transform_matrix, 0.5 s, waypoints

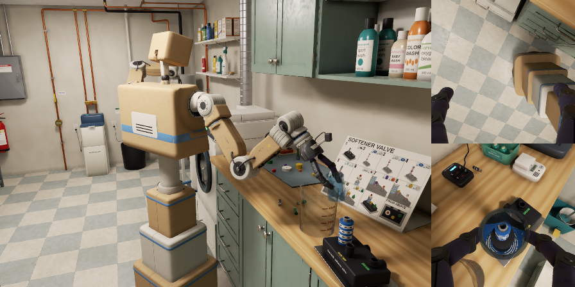R 24 -809 251, 3 -67 -74, -100 -5 0, 48, tips 0 -32 146, 0 32 146. L 365 367 276, 0 0 -100, 0 -100 0, 126, tips 0 75 146, 0 -74 147. Base. Camera -922 -1199 642, 70 67 -26, 69 -73 -2
right matrix: 0.041 -0.999 0.034 0.024 -0.737 -0.053 -0.674 -0.809 0.675 0.003 -0.738 0.251; gripper: 0.048; thumb: 0.000 -0.032 0.146; index: 0.000 0.032 0.146
left matrix: 1.000 -0.001 -0.001 0.365 -0.001 -1.000 0.000 0.367 -0.001 0.000 -1.000 0.276; gripper: 0.126; thumb: 0.000 0.075 0.146; index: 0.000 -0.074 0.147
base: 0.000 0.000 0.000

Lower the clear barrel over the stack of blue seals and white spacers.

right matrix: 0.046 -0.999 0.029 0.026 -0.837 -0.054 -0.544 -0.855 0.545 0.001 -0.838 0.200; gripper: 0.033; thumb: 0.000 -0.022 0.144; index: 0.000 0.019 0.144
left matrix: 1.000 0.000 -0.003 0.365 0.000 -1.000 0.000 0.367 -0.003 0.000 -1.000 0.276
base: 0.000 0.000 -0.001
